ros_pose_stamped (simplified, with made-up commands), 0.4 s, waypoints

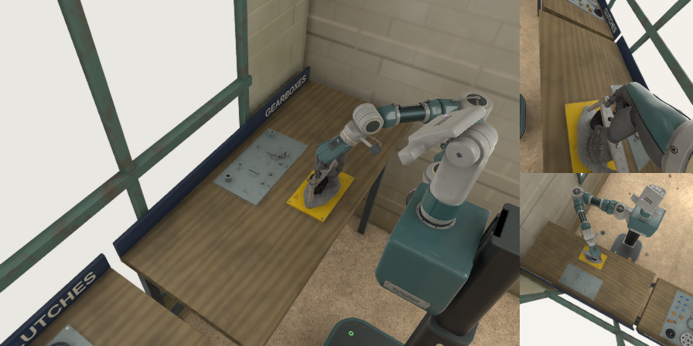R 383 -201 145, 1 1 -100, 65 76 1, 27, tips 15 17 124, 14 75 125, 7 43 74, -10 41 66, -21 39 60. Base. Camera 64 644 1091, 39 -56 -73, -82 -57 0
pose: {position: {x: 0.3827, y: -0.2006, z: 0.1446}, orientation: {x: 0.345, y: 0.938, z: 0.004, w: 0.004}}
gripper: {position: 0.0268}
thumb: {thumb_x: 0.0154, thumb_y: 0.0172, thumb_z: 0.1243}
index: {index_x: 0.0143, index_y: 0.0746, index_z: 0.1252}
middle: {middle_x: 0.0067, middle_y: 0.0434, middle_z: 0.0737}
ring: {ring_x: -0.0099, ring_y: 0.0405, ring_z: 0.0660}
little: {little_x: -0.0214, little_y: 0.0388, little_z: 0.0596}
base: {forward: 0.0000, left: 0.0000, turn_left: 0.000}

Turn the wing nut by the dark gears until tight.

pose: {position: {x: 0.3763, y: -0.1807, z: 0.1446}, orientation: {x: 0.342, y: 0.940, z: 0.002, w: 0.003}}
gripper: {position: 0.0255}
thumb: {thumb_x: 0.0155, thumb_y: 0.0178, thumb_z: 0.1243}
index: {index_x: 0.0161, index_y: 0.0729, index_z: 0.1253}
middle: {middle_x: 0.0067, middle_y: 0.0438, middle_z: 0.0732}
ring: {ring_x: -0.0099, ring_y: 0.0406, ring_z: 0.0657}
little: {little_x: -0.0212, little_y: 0.0388, little_z: 0.0597}
base: {forward: -0.0001, left: 0.0001, turn_left: 0.001}
